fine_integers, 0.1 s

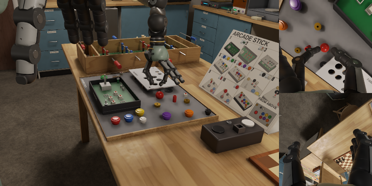R 494 -264 417, 0 0 -100, 0 100 0, 126, tips 0 -75 145, 23 74 147, 0 74 147, -23 74 147. L 505 414 92, 7 -20 -98, -94 32 -13, 24, tips 0 22 145, 23 -102 129, 0 -20 146, -23 -102 129. Base. Camera 655 -545 507, -20 88 -44, 97 23 2
49384,-26423,41713,0,-31394,33,12610,0,-7531,14509,2303,7364,14674,0,7364,14674,-2303,7364,14674,50510,41444,9192,17729,-25003,3154,2442,0,2243,14492,2303,-10224,12899,0,-1969,14638,-2303,-10219,12946,0,0,0

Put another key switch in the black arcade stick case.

49303,-26470,41726,-1,-31408,9,12610,0,-7528,14510,2303,7360,14675,0,7360,14675,-2303,7361,14675,55231,43790,9209,13124,-27934,1978,2418,0,2269,14509,2303,-10179,12952,0,-1955,14717,-2303,-10152,12982,-6,-14,-4
